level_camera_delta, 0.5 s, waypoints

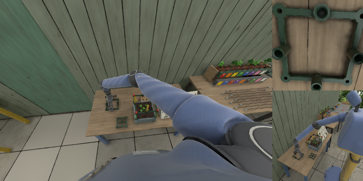R -313 1004 641, 0 100 1, 11 1 -99, 152, tips 0 -105 170, 15 103 172, -15 103 172. Base. Camera 1037, 0 76 65, 100 0 0

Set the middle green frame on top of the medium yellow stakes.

R500500500500500500496t500528512i500474510m500475509 B500500500
